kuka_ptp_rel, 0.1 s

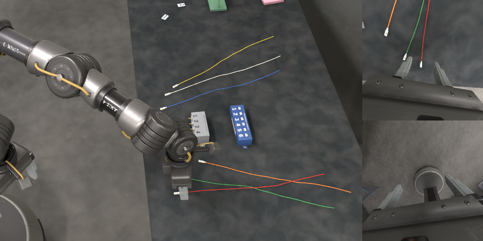R joints 138 -9 -133 104 -30 36 -156, 457 7 181, 0 0 -100, 0 -100 0, 110. L joints 94 3 -144 22 -63 45 152, 731 302 41, 9 5 -100, 51 -86 0, 53. Torso joints 668. Camera 1084 -360 1229, -31 55 -78, 86 51 2

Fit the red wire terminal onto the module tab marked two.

L: PTP_REL {A1 -0.25, A2 0.42, A3 2.08, A4 0.26, A5 -0.80, A6 -2.07, A7 -0.85}
